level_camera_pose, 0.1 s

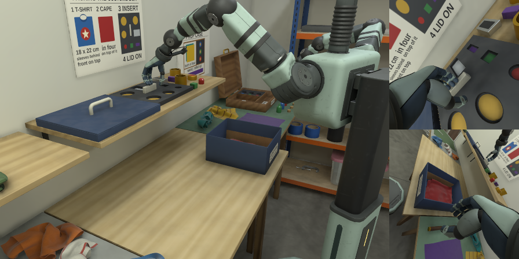R 465 411 1448, 0 100 0, -93 0 -36, 35, tips 12 15 104, 17 63 106, 3 63 105, -11 64 102. L -160 296 1201, 0 100 0, 88 0 -47, 36, tips 13 -16 104, 18 -64 106, 4 -63 106, -11 -64 103. Base. Camera 693, 0 39 92, 100 0 0
R616603612500600500407500464035t500500500i500500500m500500500r500500500 L460574550500600500588500453036t500500500i500500500m500500500r500500500 B500500500

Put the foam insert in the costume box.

L459572551500600500588500453036i500500499m499500500
